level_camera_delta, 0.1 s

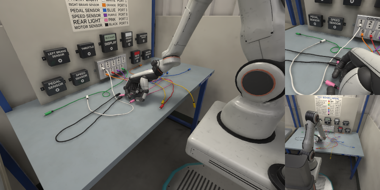R -62 411 629, -31 86 -41, -79 1 61, 12, tips 24 43 155, 25 90 156, 9 62 105, -14 57 94, -30 55 85. Base. Camera 422, -1 52 86, 100 2 0

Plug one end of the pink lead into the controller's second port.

R499508501500500500501t500500500i500500500m500500500r500500500l500500500
